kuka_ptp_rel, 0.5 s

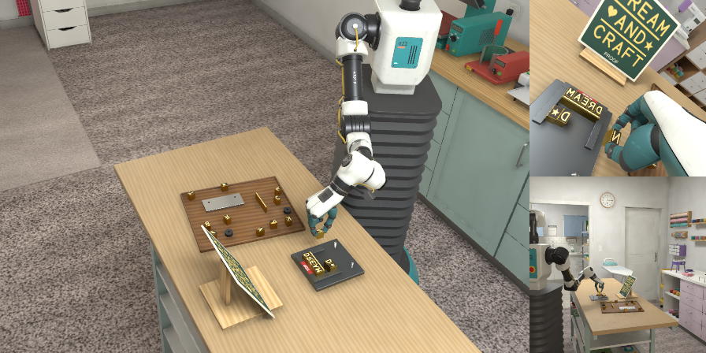R joints 36 -3 66 -36 -86 64, 581 -294 89, 1 0 -100, 42 -91 0, 8, tips 16 30 124, 16 61 125, 7 45 62, -10 43 56, -22 42 51. Torso joints 433. Base. Camera 1772 -495 1204, -79 2 -61, 0 100 4

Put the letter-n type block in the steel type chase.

PTP_REL {A1 -0.79, A2 -0.26, A3 1.85, A4 -0.31, A5 -0.67, A6 -0.45}
GRIP(0.0)
SET_base({forward 17.0, left -5.4, turn_left 2.95})
